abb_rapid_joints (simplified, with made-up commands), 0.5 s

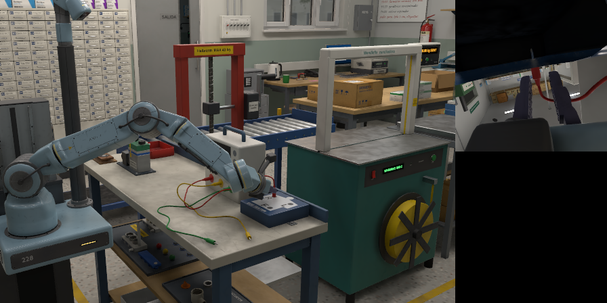R joints -62 61 -29 68 81 76 44, 446 649 73, -24 85 -46, -96 -28 -1, 23. Torso joints 507. Base. Camera 1550 -263 587, -80 54 -26, 56 83 0
MoveAbsJ [-62.3,61.2,-29.0,67.8,81.1,75.6,43.8], v10, fine, tool0;
g_MoveTo 22.7;
Set_torso [506.9];
Set_base [0.0,0.0,0.0];

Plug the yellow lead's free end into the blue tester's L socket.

MoveAbsJ [-63.6,58.4,-37.7,61.9,49.9,80.9,40.6], v150, fine, tool0;
